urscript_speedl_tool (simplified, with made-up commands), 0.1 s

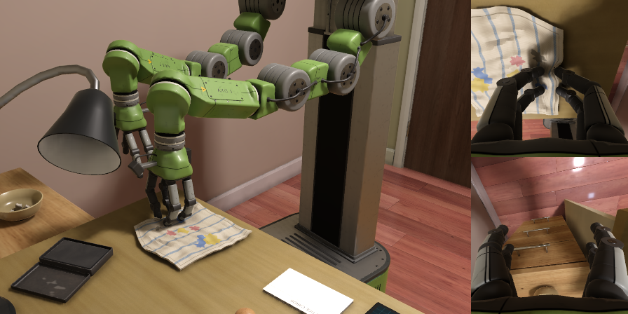R -260 519 1139, 0 100 0, 61 0 -79, 126, tips 18 -74 147, 18 74 147, -18 74 147, -18 -74 147. L -138 528 893, -5 100 -5, -66 0 75, 14, tips 18 15 147, 18 -16 147, -18 -16 146, -18 19 146. Camera 1284, 0 41 91, 100 0 0

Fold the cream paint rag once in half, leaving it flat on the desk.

right: speedl(in_tool([0.000, 0.000, 0.000, 0.00, 0.00, 0.00]), a=5)
right: rq_move(0)
right: set_thumb([0.000, 0.000, 0.000])
right: set_index([0.000, 0.000, 0.000])
right: set_middle([0.000, 0.000, 0.000])
right: set_ring([0.000, 0.000, 0.000])
left: speedl(in_tool([0.009, -0.013, -0.001, 0.00, 0.00, 0.00]), a=5)
left: rq_move(244)
left: set_thumb([0.000, -0.015, 0.000])
left: set_index([0.000, 0.014, 0.000])
left: set_middle([0.000, 0.017, 0.001])
left: set_ring([0.000, -0.026, -0.009])
